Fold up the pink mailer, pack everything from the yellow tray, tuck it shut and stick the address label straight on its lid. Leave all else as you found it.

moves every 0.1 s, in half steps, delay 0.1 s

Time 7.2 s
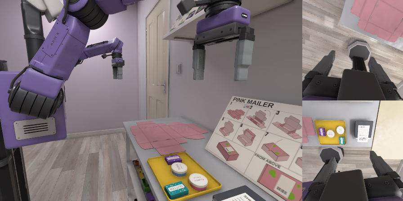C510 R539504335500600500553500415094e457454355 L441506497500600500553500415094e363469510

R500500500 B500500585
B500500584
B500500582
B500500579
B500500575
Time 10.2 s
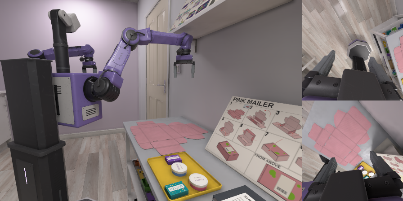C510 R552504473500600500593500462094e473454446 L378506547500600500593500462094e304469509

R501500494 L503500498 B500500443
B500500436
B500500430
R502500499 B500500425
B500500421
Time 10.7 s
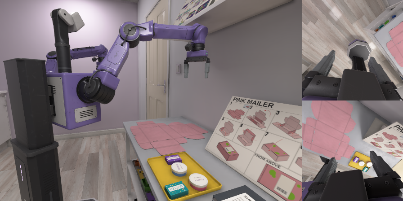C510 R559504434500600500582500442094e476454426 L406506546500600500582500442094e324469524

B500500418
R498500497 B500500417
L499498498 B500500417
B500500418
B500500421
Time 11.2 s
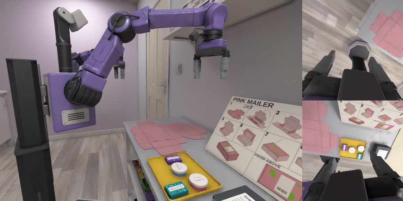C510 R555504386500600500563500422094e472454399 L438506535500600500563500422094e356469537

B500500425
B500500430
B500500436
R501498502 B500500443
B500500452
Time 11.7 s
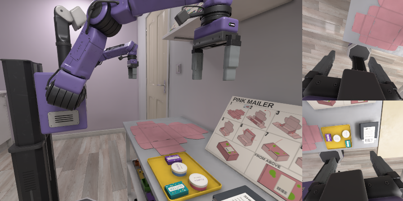C510 R537504339500600500538500408094e462454377 L468506515500600500538500408094e387469541

B500500461
R500500504 B500500470
L498500504 B500500480
B500500490
R500498504 L498500504
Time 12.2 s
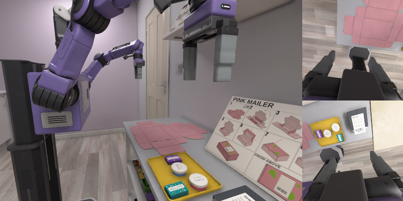C510 R526504322500600500527500404094e455454367 L478506505500600500527500404094e403469539

hold
hold
hold
hold
hold
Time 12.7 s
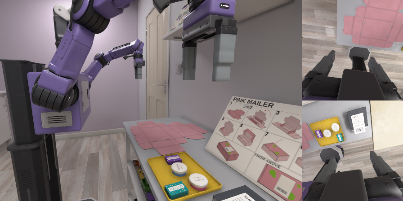C510 R526504322500600500527500404094e455454366 L478506505500600500527500404094e403469539

R502504503499500503500
R506516513499500506500
R512532523496498509500e514508500
R520550535495496515500e519512500
R524566546493496519500e528518499
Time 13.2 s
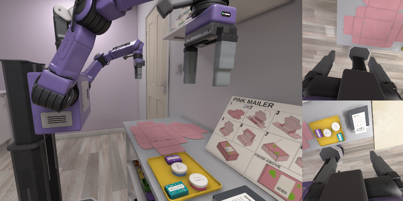C510 R527506324497600499527500404094e456455367 L478506505500600500527500404094e403469539

R527582558490494522500e536524501
R529594572490492525500e540530503
R527606585486490527500e545536505
R526614595485490526500e548542505
R524620606483488522500e550546504
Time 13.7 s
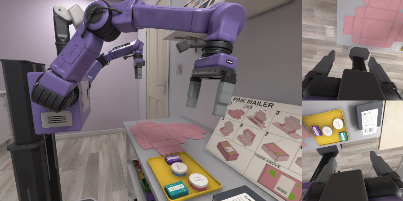C510 R533526339479597491533498406094e464460367 L478506505500600500527500404094e403469540

R521622617484486520500e550550504
R515622625485484514500e550554504
R512618632486484509500e547556504
R509612638489484502500e546560502
R507600642495486496500e542560500
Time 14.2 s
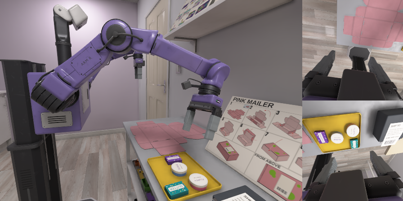C510 R537549361469592478542492410094e475471368 L478506505500600500527500404094e403469540

R504588646499488491500e538560497
R504574646505492485500e536560497
R503560644510496482500e532558494
R504544639513500480500e526558493
R507530628517504478500e522554491
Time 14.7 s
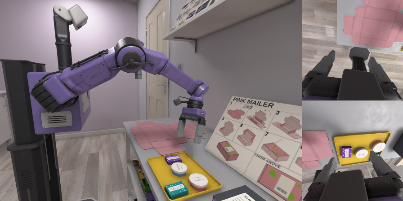C510 R539568395478594475549488413094e483484369 L478506505500600500527500404094e403469540

R510516617519508478500e521552492
R514504605521512477500e516546488
R515496592522514479500e513542487
R517490577522514482500e511538488
R518486562520514483500e509530487
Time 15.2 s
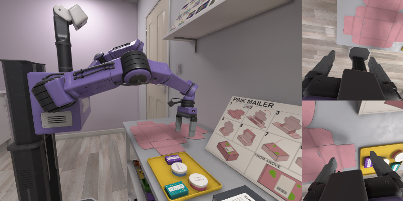C510 R541571416490599487542492410094e487495367 L478506505500600500527500404094e403469539

R516486549518514487500e505522490
R513486536514512489500e505522490
R508490524510508494500
R506492513507506496500
R503498505
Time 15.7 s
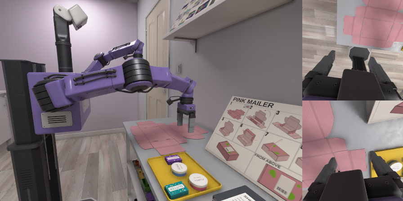C510 R544568427499600499533499406094e489501366 L478506505500600500527500404094e403469540

hold
hold
R500508500 L518538510
R500516500500498500488 L539576521500498500488
R502524499 L553608528e540546522
R504528500500500500489 L560616531500498500488e544550522
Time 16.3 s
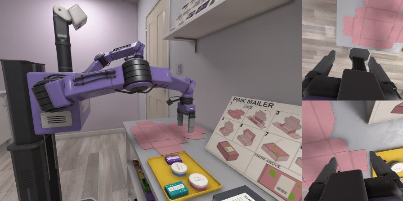C510 R544569427500600500531500405092e489501365 L479508506500600500527500404093e405471540

R504528500 L560618531e545552519
R502526499500500500488 L559616529499498498489e545550515
R502524499 L557616530501498497500e544550510
R503524501499500498488 L557616530501498497488e546550506
R504526502 L560618531e549552502
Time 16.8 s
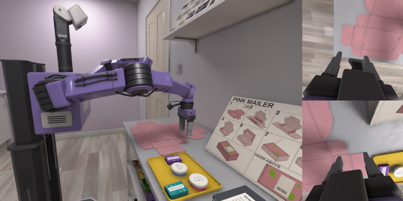C510 R545575427500600500532500405059e490504366 L492535513499600500529500404059e415481544

R504526502500500500489 L560618531500498500488e550552497
R504526502 L560618531e552554493
R504524502500500500488 L559618529501498497488e550554490
R507524503 L557618530501498497500e551560487
R505526504500500500476 L555618527501498497477e550562483
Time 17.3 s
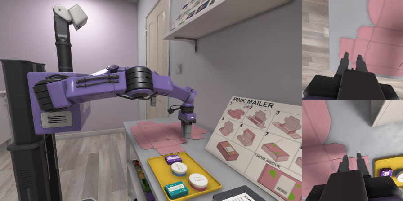C510 R546580427500600500532500405025e490507367 L504557518499600500530500405024e426492543

R507526503 L550620523e551566480
R505522504 L543618516501498497500e546564479
R503516501 L529586508
L514546503
hold
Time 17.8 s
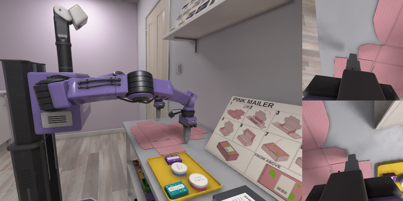C510 R547585428500600500532500405000e490510370 L515584523499600500531500405000e436505538

hold
hold
hold
hold
L502500499
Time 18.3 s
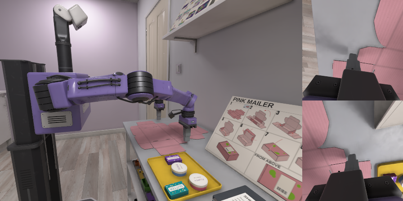C510 R547586428500600500532500405000e490510369 L515586523500600500531500405000e436506538

R500500493 L506498494 B500500503
R501500487500502500500 L508500490500502500500 B500500508
R500500486 L509500487 B500500513
R500500486500502500500 L509500487500504500500 B500500516
R499500484500504500500 L510500486 B500500515
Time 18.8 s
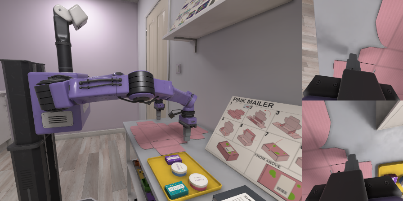C510 R547586430500600500533500406000e492510370 L515586524500600500533500405000e435506538

R501500478 L512500485500504500500 B500500511
R501500476500504500500 L514500482500504500500 B500500506
R502500473500504500500 L517498478500504500500
R500500474500504500500 L515498479500504500500
R501498478500504500500e500500481 L513500483
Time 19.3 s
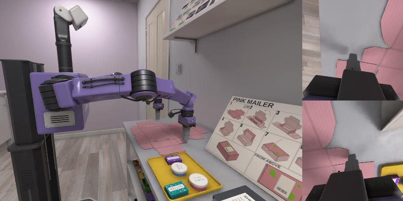C510 R547586431500600500534500406000e493509370 L514586526500600500533500406000e434506537

R499498487e500504486 L507500489
L504500495
R500500496 L502498496500502500500
hold
L502500499
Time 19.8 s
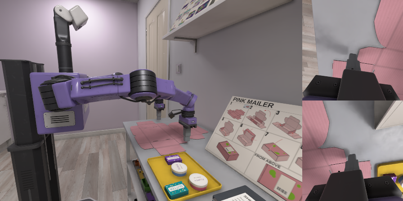C510 R547585428500600500532500405000e493509367 L515586523500600500532500405000e436507535

R500500500
R499500503 L498500501
hold
hold
R498522501 L498522501
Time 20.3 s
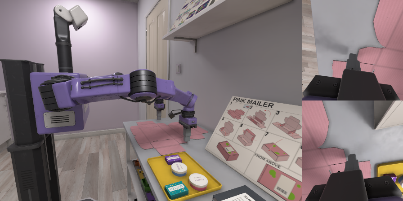C510 R547586428500600500532500405000e493509367 L515586523500600500531500405000e436507535

R498542504 L497540502
R498548504 L497546502
R499536503 L498536501500498500500
R501524502 L500526500
R498520501 L499520498
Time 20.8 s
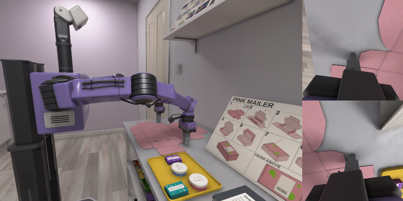C510 R547592429500600500532500405000e493512369 L515592524500600500531500405000e437509535

R498522501 L499522498
hold
hold
R497512502 L498512497
R493504504 L499504491
R490502514 L500502481
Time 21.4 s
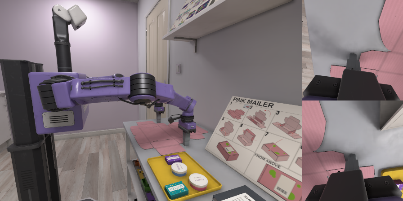C510 R547592429501600500532500405000e493512369 L515592524501600500532500405000e437509534

R486502523 L504502472
R486502527 L505502471
R491502520e501506509 L506502480
R496498512 L504498488e502504499
R497494511 L504494488
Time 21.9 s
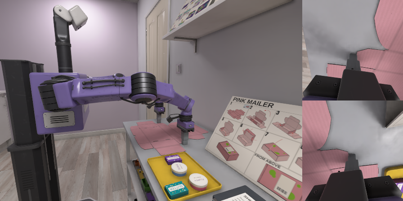C510 R545592431500600499532499405000e493511371 L515592520500600501532501405000e438509533

R496480512 L504480488
R494464513 L503464486
R491452520 L506452480
R490450522 L506450475
R494464513 L503464486
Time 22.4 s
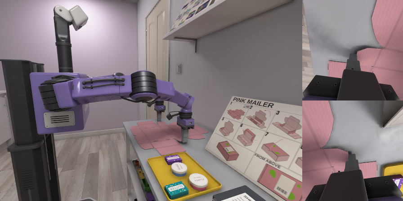C510 R545587432501600499532498405000e493509371 L516587520500600502532502405000e437507533

R499482498 L498484501
R508516479 L492516521
R513540468e501526476 L490540532
R507552474e503530486 L492552524
R504548491e502530496 L498548508
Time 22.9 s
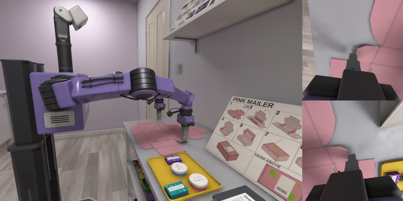C510 R545585431500600500532500405000e493508369 L515586521500600500532500405000e436505534

R497532511e500514512 L505532490
R492512524503502501500e501504516 L508512479499500498500
R492486524511502503500e500500496 L507486477490500495500
R491466520521500508500e498496475 L505466478479500492500
R492456524534500512500e496498460 L507454474465500489500
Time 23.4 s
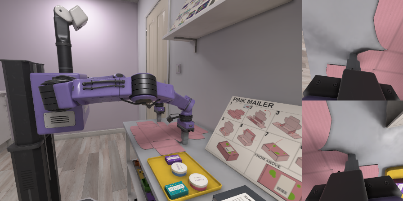C510 R545592431500600501532501405000e493512370 L516592520500600500532500405000e437509534

R489454531542500514500e498506456 L510454468458500486500
R486458542545500515500 L514460458454500484500e472516531
R482464551545500515500 L518466449454500484500e478524525
R479478560539500513500 L521478440461500487500e490530514
R479486565531500511500 L523486436470500490500
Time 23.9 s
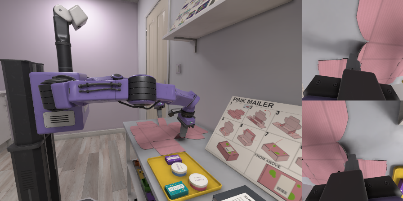C510 R543582438491595528530530409000e493513362 L518582513510595471530470410000e432510540

R477502569 L524500433
R476516567506500501500 L521516432496500498500
R479528560491500496500 L520528438508500502500
R482536554481500493500 L518538446519500507500
R485544547475500490500 L516544454524500508500
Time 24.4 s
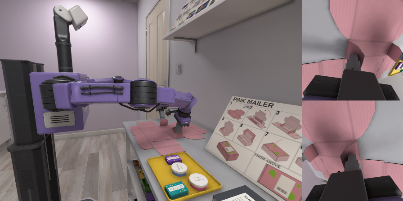C510 R538583452487591539529541414000e494516367 L522583500513591461529459414000e435513537

R487544539475498490500 L513542461527502509500
R491520527484486489500 L509504469521516503500
R494486513493470488500 L502458477516532499500e516478473
R498462504501458487500 L492422484511542495500e500466496
R497450499504454488500 L475414487510546496500e488462510
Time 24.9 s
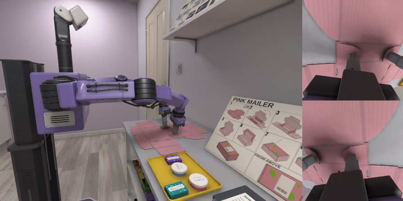C510 R536589459491596525537526411000e493515379 L525587492507597475524475406000e443511527

R494450499504454488500 L452424492510548496500
R490450499504454488500 L432440493508548497500
R480456498504454488500e502486480 L415462489508550497500
R470462498504452488500e501488476 L407480483508550497500
R461470498504452488500e501492471 L404494475508550497500
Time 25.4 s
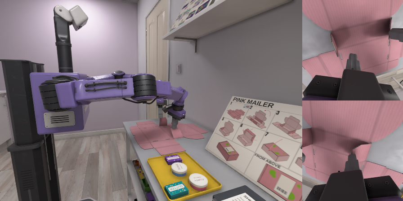C510 R535579459492597525564524427000e493511376 L517573490503598480493480402000e437502532

R456480497503454489510e501494476 L404502471508548497500
R453492501503454489509e501500478 L404506468508548497500
R451500505503454489520 L404508468508548497500
R451506509504454488500 L404510468506548499500e469498526
R453512511505454490514 L403510466506548499500e473500524
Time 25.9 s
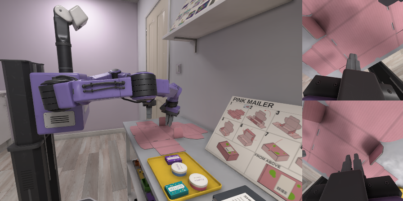C510 R525575459492597524589518457022e493510371 L495572484500599486455488411000e429499540

R454518513505452490500 L405512465508548497500e478500518
R457522515504452488514 L408512463508548497500e486498511
R468528520504454488500 L416518453508550497500e498500501
R481532522504454488514 L425522445508548497500e514502489
R500536523503454489500 L440530434508548497500e532504475
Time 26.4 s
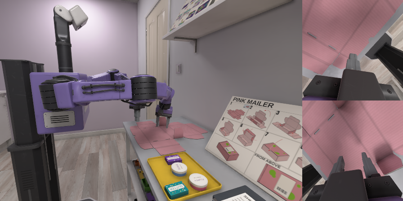C510 R516578462492597525599511491050e494513370 L476574476499600492427494432000e425499544

R517536523503454489512 L455540432508548497500e546512464
R527534521504454488500 L472556437508548497500e553524457
R529530520505456490500 L486566447508546497500e551536461
R522522512505468492500 L496552467505532497500e536530470
hold
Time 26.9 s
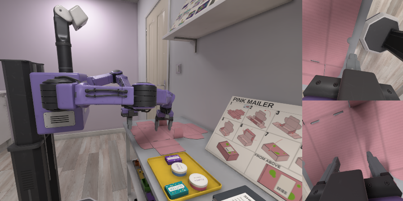C510 R519586467491597524597502525076e494519376 L466584463499600499408499461000e434502536

R504504502
hold
hold
hold
R498512501 L503518501
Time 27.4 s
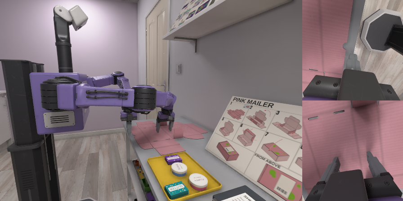C510 R520587468491596525595500532076e493521377 L466587461500600500405500468000e436504534

R496524500 L506532501
R496532500 L515532505
R498530501 L525518510
R500520500 L527508509
L521502508
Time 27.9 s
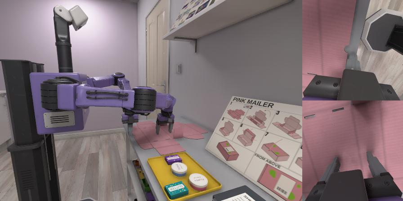C510 R520590468491596525595500532076e493522378 L468592462500600500405500468000e437507534

L515498505
L515492505
L516480507e494494506
L517466504e493484504
L520456506e492480505
